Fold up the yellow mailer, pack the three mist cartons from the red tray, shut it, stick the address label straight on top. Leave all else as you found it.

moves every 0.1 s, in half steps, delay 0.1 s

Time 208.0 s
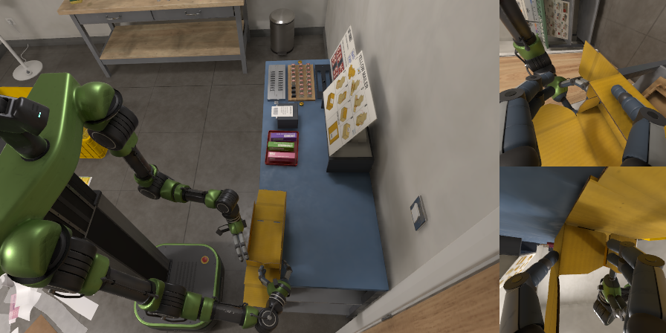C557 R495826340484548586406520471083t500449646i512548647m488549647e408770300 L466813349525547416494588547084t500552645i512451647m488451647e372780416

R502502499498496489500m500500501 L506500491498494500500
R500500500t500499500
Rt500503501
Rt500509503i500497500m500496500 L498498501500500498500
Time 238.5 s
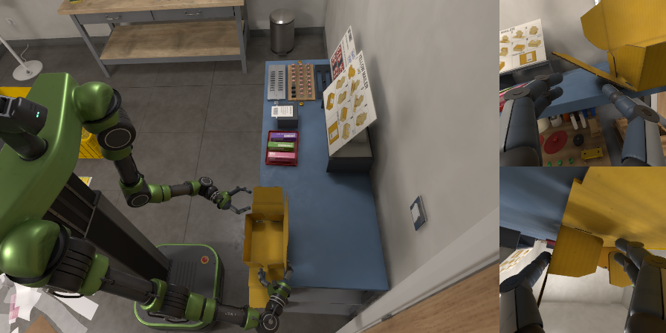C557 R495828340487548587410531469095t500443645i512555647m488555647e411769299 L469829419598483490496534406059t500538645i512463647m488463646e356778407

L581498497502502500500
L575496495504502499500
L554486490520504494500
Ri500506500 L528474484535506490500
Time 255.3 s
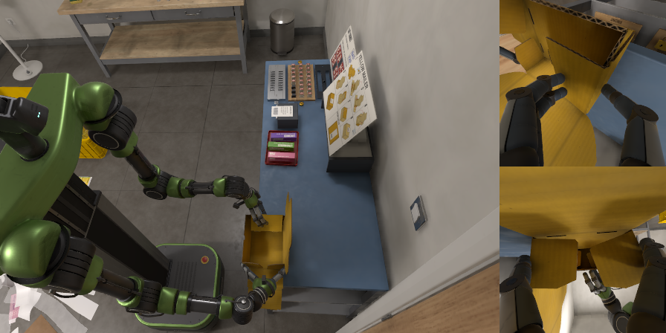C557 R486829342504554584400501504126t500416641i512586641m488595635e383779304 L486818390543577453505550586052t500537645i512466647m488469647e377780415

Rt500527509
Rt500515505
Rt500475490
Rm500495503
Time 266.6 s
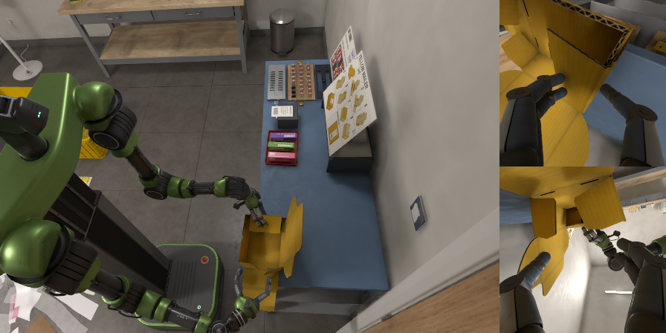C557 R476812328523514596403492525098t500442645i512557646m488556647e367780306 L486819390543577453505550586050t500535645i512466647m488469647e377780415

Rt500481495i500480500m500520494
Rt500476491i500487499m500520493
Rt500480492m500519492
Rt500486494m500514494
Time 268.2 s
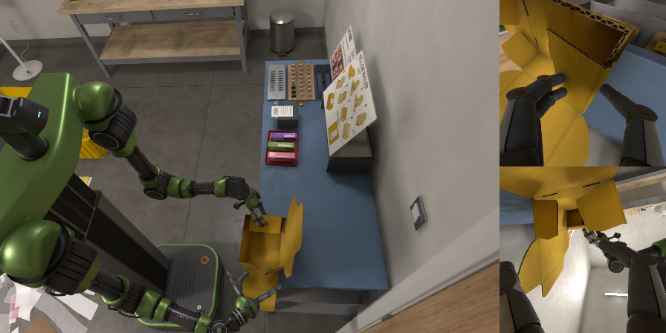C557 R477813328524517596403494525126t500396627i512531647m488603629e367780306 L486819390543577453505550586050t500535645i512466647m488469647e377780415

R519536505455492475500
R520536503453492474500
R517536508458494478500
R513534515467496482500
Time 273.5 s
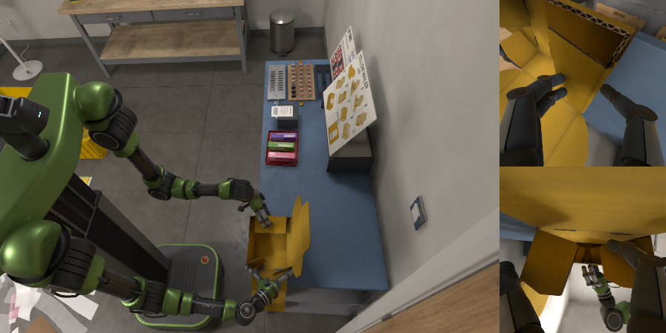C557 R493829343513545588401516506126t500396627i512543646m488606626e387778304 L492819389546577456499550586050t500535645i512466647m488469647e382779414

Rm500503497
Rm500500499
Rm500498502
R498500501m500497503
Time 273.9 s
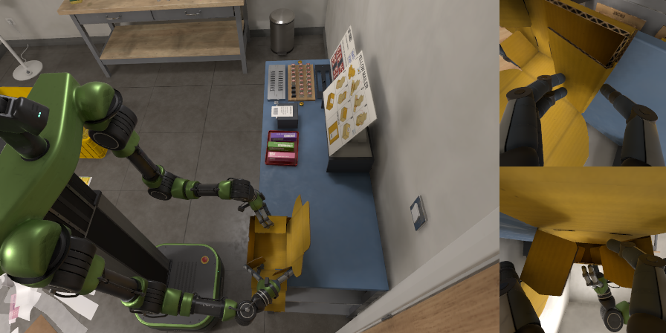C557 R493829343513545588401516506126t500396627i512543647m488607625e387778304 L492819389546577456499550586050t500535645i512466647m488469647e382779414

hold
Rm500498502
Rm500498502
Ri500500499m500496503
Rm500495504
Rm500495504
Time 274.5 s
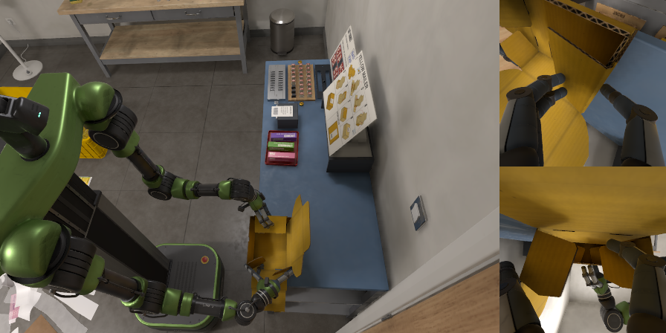C557 R493829343513545588401516506126t500396627i512542647m488604627e387778304 L492819389546577456499550586050t500535645i512466647m488469647e382779414

Ri500501500
R498498501m500498503
R497502503m500499502
R495506505i500501501
R494510507i500501502m500500501
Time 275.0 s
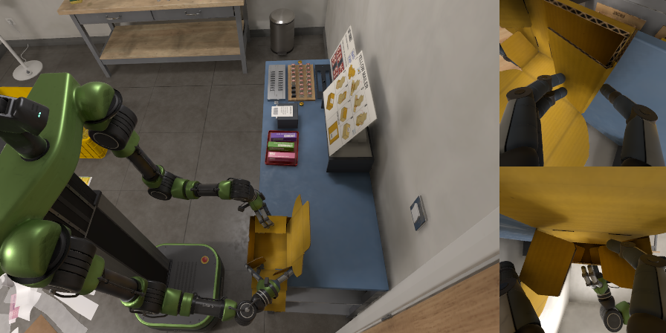C557 R493829343513545588401516506126t500396627i512542646m488603628e387778304 L492819389546577456499550586050t500535645i512466647m488469647e382779414

R497512505
R497514503m500503497
R498516501m500500499
Ri500501500m500501499
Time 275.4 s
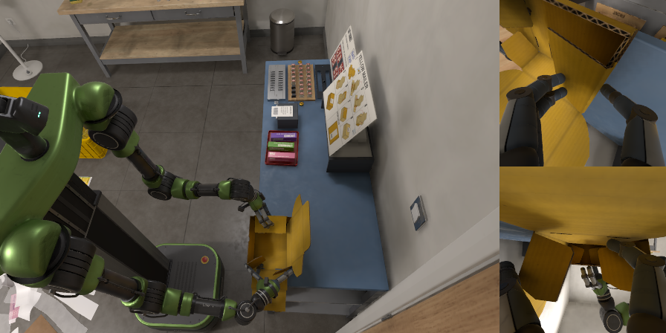C557 R492830343513545589401516506126t500396627i512543647m488603628e387778304 L491819389546577456499550586051t500535645i512466647m488469647e382779414

R497516503i500500499
L500500498
Rm500499501
Rm500499501
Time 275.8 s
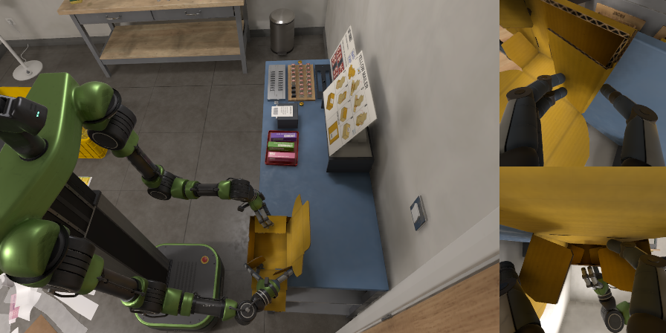C557 R492831344512544589401514506126t500396627i512543646m488604627e388777304 L491819389546577456499550586051t500535645i512466647m488469647e382779414

Ri500500502
Ri500499503 L500498502492500500500
Ri500497503 L501496506477500501500
Ri500497503 L500494510465500502500
Ri500497503 L501494513460498503500
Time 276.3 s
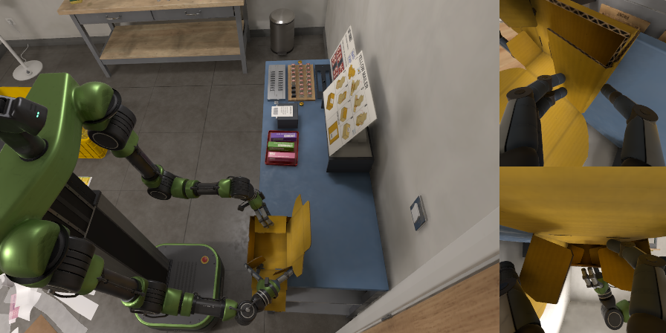C557 R492831343512544589401514506126t500396627i512543647m488604628e388777304 L491819389546574451499556583051t500536645i512467647m488469647e382779415

Ri500498502 L501494513458500502500
Ri500498501 L501496513458500502500
Ri500499499 L501496515458500502500
Ri500499498 L501496515458500502500
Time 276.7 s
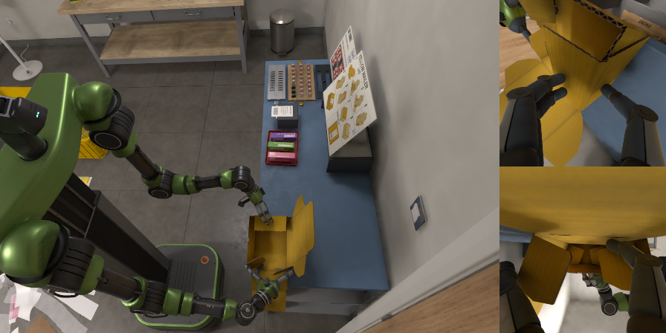C557 R492830343512544589401513506126t500396627i512542648m488604628e388777304 L491818391545561434498574567051t500536645i512467647m488469647e381779416

Ri500500497 L502496511467500502500
hold
hold
Ri500499502m500498502
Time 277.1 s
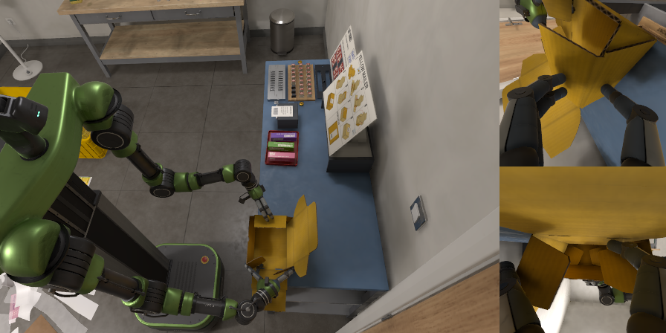C557 R492831344512544589401514506126t500396627i512543644m488604627e388777304 L492817393544549425497585553051t500536645i512467647m488469647e382779417

Ri500497504m500497503
Ri500493504m500496504
Rt500512510i500492504m500498502
Rt500522516m500497502
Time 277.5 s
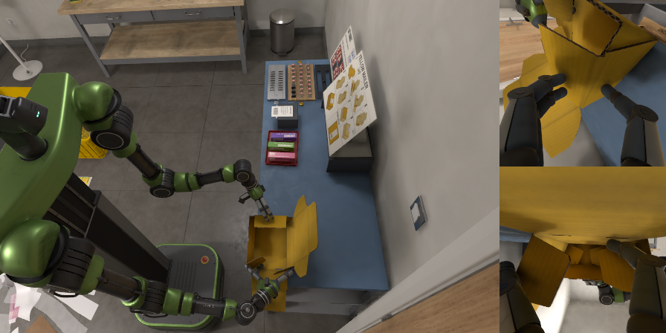C557 R492831343512544589401514506126t500397627i512542647m488604628e388777304 L492817393544549425497585553051t500536645i512468647m488469647e382779417

Rt500524516i500494502m500491507
Rt500528516i500495501
Rt500529513i500495499
Rt500530511i500497497
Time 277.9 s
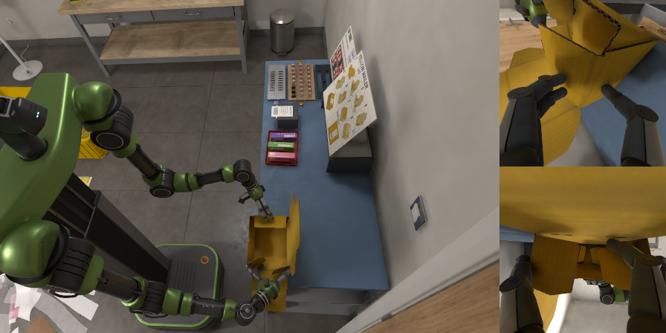C557 R492830343513544589401514508126t500416641i512543649m488601630e388777304 L491817392544549425497585553051t500537645i512468647m488469647e382779417

Rt500528509i500501497
Rt500520507i500501497 L500500498
hold
hold
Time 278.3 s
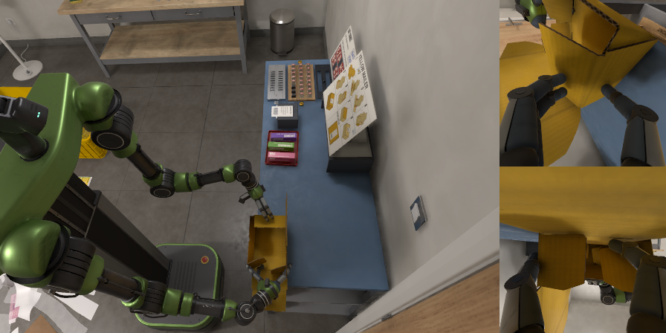C557 R493830342515544589402515509126t500427646i512545645m488603629e388778304 L492817393544549425496585553051t500537645i512468647m488469647e382779417

hold
hold
Rt500486493i500496503m500493506
Rt500479488i500492504m500488510
Rt500477486i500492504m500488509
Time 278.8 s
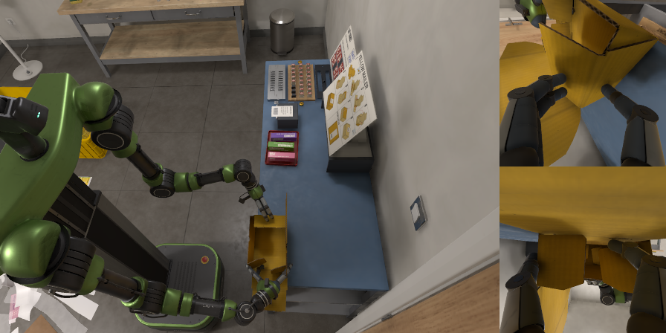C557 R493831343514544589401515508126t500421644i512542645m488601630e388778304 L491817393544549425496585553051t500537645i512468647m488469647e382779417

Rt500483487i500492503
Rt500497497i500497503m500491506
Ri500503502m500492506 Lt500501500i500495500m500494500
Rt500501501i500508501m500492506
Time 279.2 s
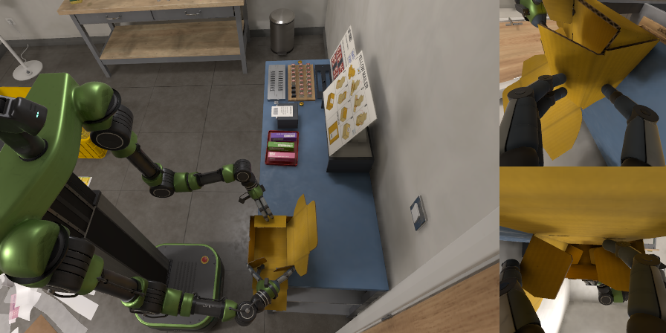C557 R492831343511544589401514506126t500402631i512537648m488595635e388777304 L491817393544549425497585553052t500537646i512468647m488469647e382779417

hold
hold
hold
Rt500515511i500507499m500495503
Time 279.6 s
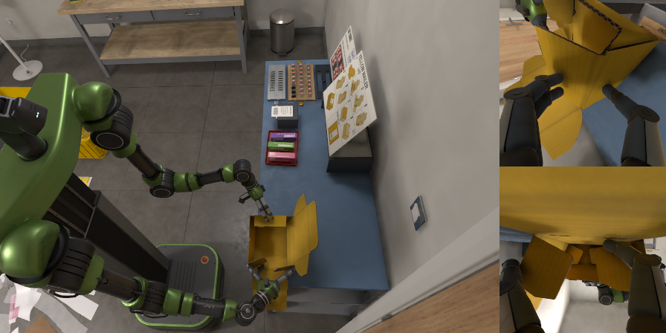C557 R492831343511544589401514506126t500401631i512538647m488596634e388777304 L491817393544549425497585553058t500538645i512463647m488464646e382779417

Rt500523515i500511498m500489507
Ri500512497
Ri500514497 Lt500496500i500505500m500506500
Rt500512506i500516499
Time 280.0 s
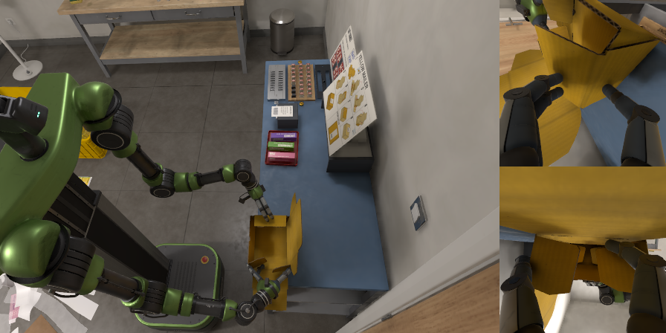C557 R493831343513544589401515507126t500414640i512541645m488598633e388777304 L492817393544549425497585553058t500538645i512463647m488464646e382779417

Ri500515500
Ri500509502 Lm500502500
hold
hold
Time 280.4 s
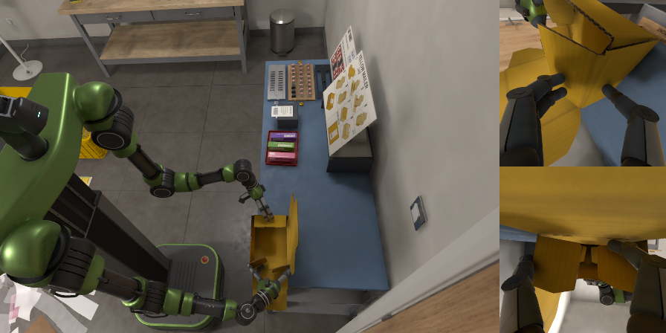C557 R493831343513544589401515507126t500417642i512543645m488596634e388777304 L492817393544549425496585553053t500538645i512466647m488469647e382779417

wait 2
R494516509
R494518509
hold
R494518509
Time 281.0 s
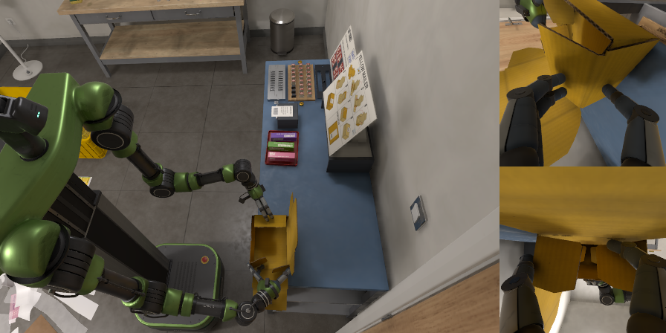C557 R493831343513544589401515507126t500418642i512543645m488595635e388777304 L492817393544549425497584553053t500538646i512467647m488469647e382779417

Ri500500502
Ri500500503
Ri500499503
Ri500498503
Rt500510503i500499503m500489507
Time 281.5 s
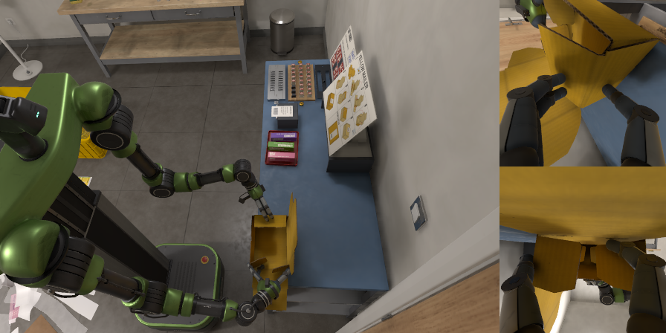C557 R493831343512544589401514507126t500418642i512542646m488594636e389777303 L491817393544549425497584553053t500538646i512467647m488469647e382779417

Ri500500503m500487508
Ri500502502
Ri500503502
Ri500505501
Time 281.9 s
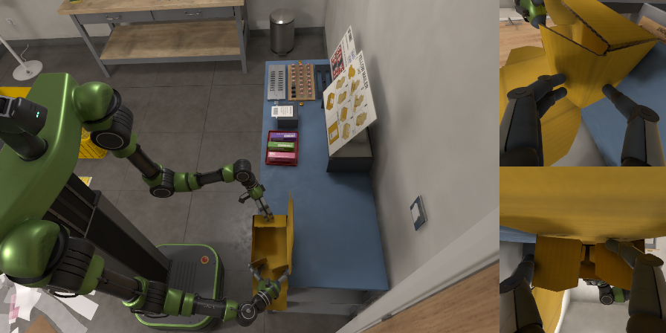C557 R493831343511544589401514506126t500421642i512541647m488592637e389777303 L492817393544549425497584554053t500538646i512467647m488469647e382779417

Ri500507500
Ri500508499
hold
hold
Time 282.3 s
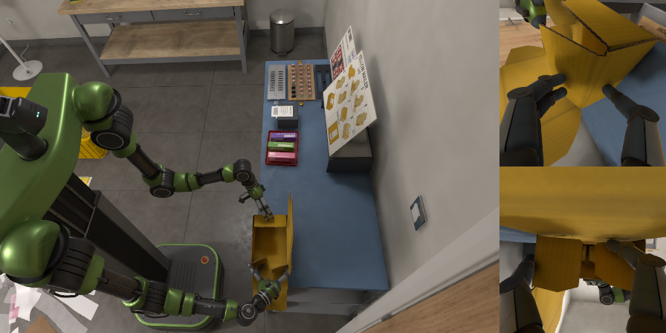C557 R493831343512544589401514506126t500421642i512542646m488592637e389777303 L492817393544549425497584553053t500538646i512468647m488469647e382779417

hold
hold
hold
hold
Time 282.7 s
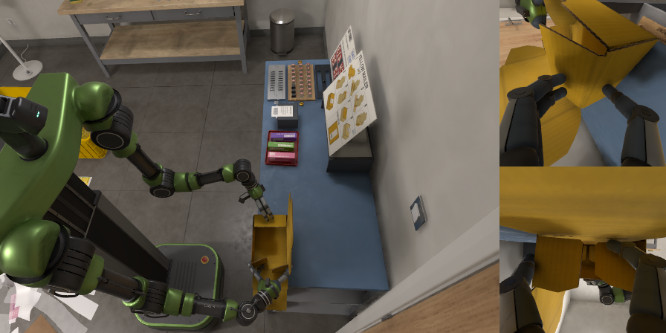C557 R493831343512544589401514506126t500421643i512542646m488592637e389777303 L492817393544549425497584553053t500538646i512468647m488469647e382779417

hold
L491500496505506497500
L485502494514512493500
L482504488529512492500
L488506481543508494500
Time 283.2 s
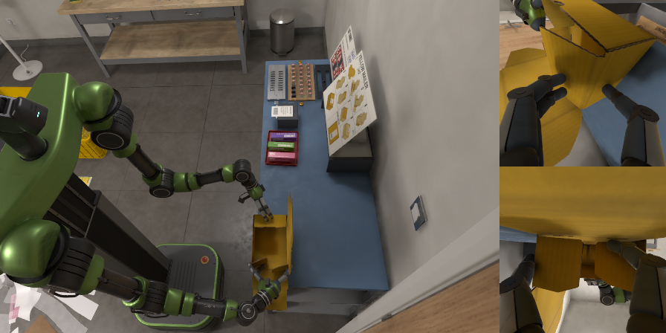C557 R493831343512544589401514506126t500422643i512542645m488592637e389777303 L491817393543551426499583556053t500538646i512468647m488469647e381779417

L493506478550502496500t500497500
L495508476554500498500
L497510477554500498500
L497514479554500498500
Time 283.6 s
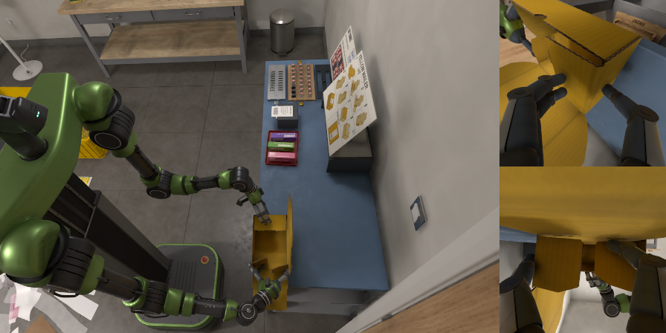C557 R493831343512544589401514506126t500422643i512542645m488592637e389777303 L489818391543567440504565576053t500538646i512468647m488469647e379780416

L499516479554500498500
L498520481554500498500
L498522481554500498500
L498522483550500497500
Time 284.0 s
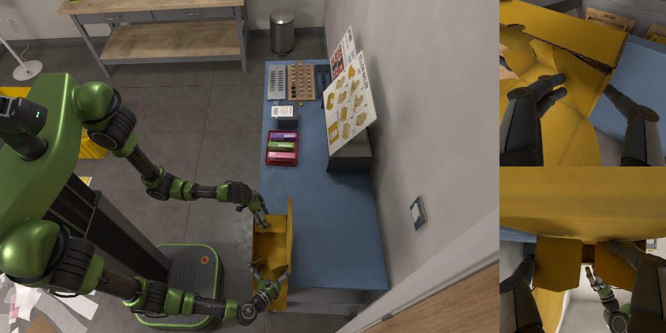C557 R493831343512544589401514506126t500422643i512542645m488592637e389777303 L489820388544582464504538592053t500539646i512468647m488469647e381779414

L499514487535500498500
hold
L501506496506502499500
hold
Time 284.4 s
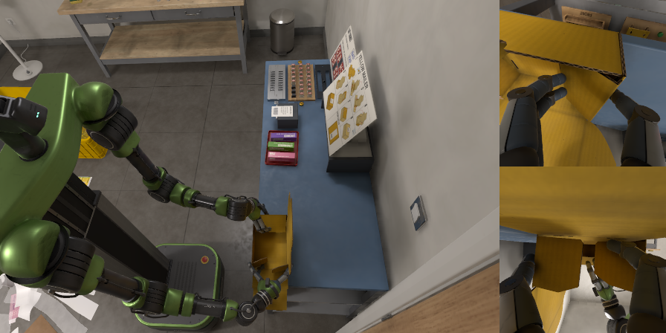C557 R493831343512544589401514506126t500422643i512542645m488592637e389777304 L489823387545588484504516599055t500540646i512468647m488469647e384779411

hold
hold
L500506498504500501500t500487498i500505499m500505499
L500510500508500500500t500481496i500510498m500510498
